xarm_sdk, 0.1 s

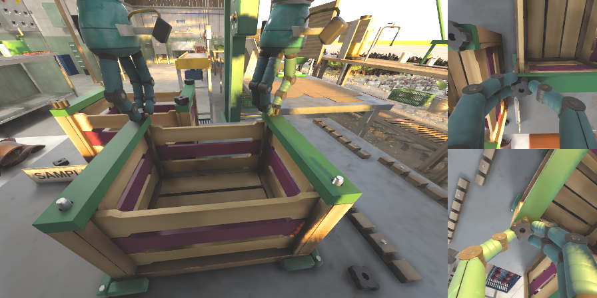R 509 -27 190, 0 1 -100, -77 64 1, 20, tips 0 -18 145, 12 21 146, -12 16 146. L 430 220 191, 0 0 -100, -98 -21 0, 19, tips 0 18 145, 12 -15 146, -12 -21 146. Base. Head 10 36. Camera 193 16 297, 79 14 -59, 18 -98 0
right.set_servo_cartesian([509.3, -26.8, 190.2, 179.6, 0.3, -130.0])
right.set_gripper_position(133)
right.move_thumb(0.0, -18.4, 145.1)
right.move_index(11.5, 20.8, 146.3)
right.move_middle(-11.5, 16.0, 146.3)
left.set_servo_cartesian([429.7, 219.7, 190.8, -179.9, -0.2, -78.0])
left.set_gripper_position(125)
left.move_thumb(0.0, 17.6, 144.7)
left.move_index(11.5, -15.1, 145.7)
left.move_middle(-11.5, -21.1, 146.4)
base.move(0.0, 0.0, 0.0)
head.move(10.3, 36.3)

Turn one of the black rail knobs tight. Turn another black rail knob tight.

right.set_servo_cartesian([510.9, -30.0, 189.9, 179.6, 0.3, -158.5])
right.set_gripper_position(127)
right.move_thumb(0.0, -17.4, 144.8)
right.move_index(11.5, 19.6, 146.2)
right.move_middle(-11.5, 16.2, 146.3)
left.set_servo_cartesian([426.5, 220.7, 190.2, -179.9, -0.2, -106.0])
left.set_gripper_position(106)
left.move_thumb(0.0, 15.5, 144.7)
left.move_index(11.5, -15.0, 145.7)
left.move_middle(-11.5, -19.5, 146.1)
